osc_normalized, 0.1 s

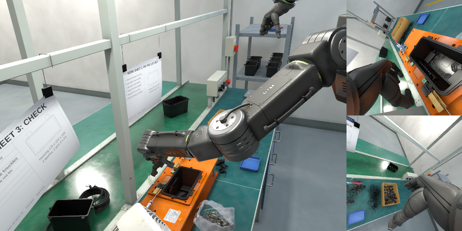R 473 57 1345, 0 0 -100, 100 0 0, 81, tips 13 -10 103, 18 89 104, 3 90 105, -11 90 102, -24 88 86. L 379 568 913, 18 19 -96, -71 70 1, 20, tips 14 -17 91, 14 -62 91, 5 -37 62, -8 -34 55, -18 -33 50. Camera -404 786 1502, 86 -31 -41, -35 -93 -3

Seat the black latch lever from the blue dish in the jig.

[0.000, 0.000, 0.000, 0.000, 0.000, 0.000, -1.00, 0.000, 0.000, 0.000, 0.000, 0.000, 0.000, 0.000, 0.000, 0.000, 0.000, 0.000, 0.000, 0.000, 0.000, 0.000, -0.009, -0.012, 0.044, 0.000, 0.000, 0.000, 0.50, 0.000, 0.000, 0.000, 0.000, 0.000, 0.000, 0.000, 0.000, 0.000, 0.000, 0.000, 0.000, 0.000, 0.000, 0.000]
